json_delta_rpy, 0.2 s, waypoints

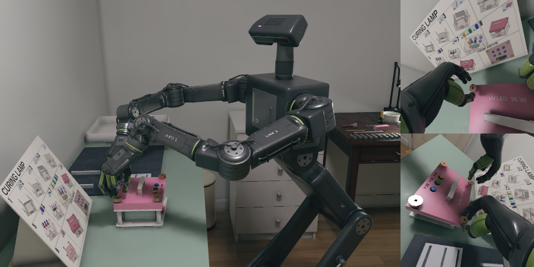R 581 -117 106, 0 0 -100, 51 86 0, 15, tips 14 32 124, 24 63 125, 6 60 123, -10 43 56, -22 42 51. L 637 39 126, 0 0 -100, -99 -10 0, 32, tips 15 -24 124, 24 -70 125, 6 -70 126, -10 -40 66, -21 -39 59. Base. Camera 782 1142 661, -34 -89 -31, -93 36 -2

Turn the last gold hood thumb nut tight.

{"right": {"position": {"x": -0.1, "y": 1.9, "z": 0.7}, "rotation": {"roll": 0.1, "pitch": 0.0, "yaw": 0.0}, "grip": 0.00, "thumb": {"thumb_x": 4.7, "thumb_y": 24.7, "thumb_z": -9.3}, "index": {"index_x": -2.0, "index_y": -11.7, "index_z": -3.8}, "middle": {"middle_x": 0.6, "middle_y": -7.1, "middle_z": -3.3}, "ring": {"ring_x": -0.1, "ring_y": 0.3, "ring_z": -0.2}, "little": {"little_x": 0.8, "little_y": -0.9, "little_z": 0.6}}, "left": {"position": {"x": 0.5, "y": 0.3, "z": -12.2}, "thumb": {"thumb_x": -0.1, "thumb_y": -0.1, "thumb_z": 0.0}, "index": {"index_x": 0.0, "index_y": 0.5, "index_z": 0.1}, "middle": {"middle_x": 0.0, "middle_y": 0.1, "middle_z": 0.0}, "ring": {"ring_x": -0.1, "ring_y": -0.3, "ring_z": -0.6}, "little": {"little_x": 0.3, "little_y": 0.0, "little_z": 0.1}}, "base": {"forward": 0.1, "left": 0.0, "turn_left": 0.0}}
